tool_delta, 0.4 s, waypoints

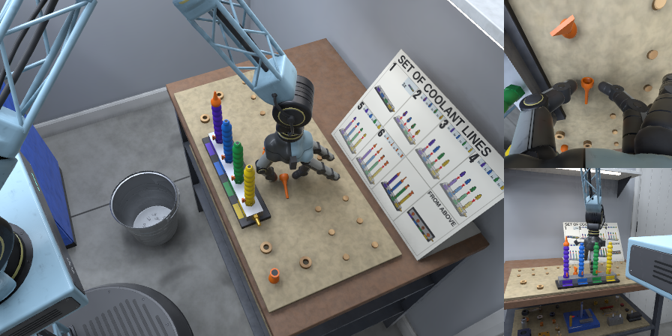R 86 913 593, 0 100 1, 99 0 13, 38, tips 0 -32 176, 30 125 157, 0 29 178, -30 125 157. Base. Camera 957, 0 83 56, 100 0 0

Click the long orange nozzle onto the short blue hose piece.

R500499510500500500501t500500500i500499500m500501500r500500500 B500500500
